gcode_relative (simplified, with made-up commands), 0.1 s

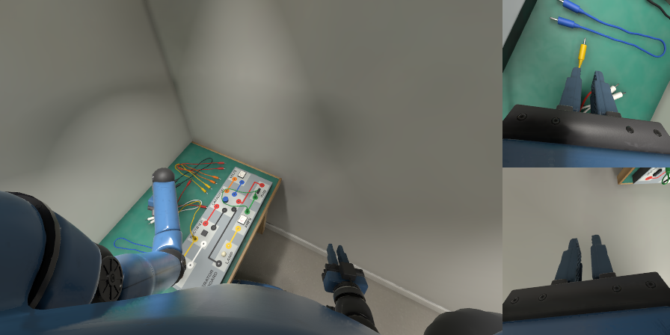R 284 -215 255, 87 0 -49, 0 100 0, 18. L 336 428 73, -47 16 -87, 2 99 17, 18. Base. Camera 101 12 900, 57 9 -82, 16 -99 0

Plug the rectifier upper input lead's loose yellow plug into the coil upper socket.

T2 G91 G1 X-1.0 Y0.0 Z-8.1 A-2.2 B2.3 C-0.3 S18.4
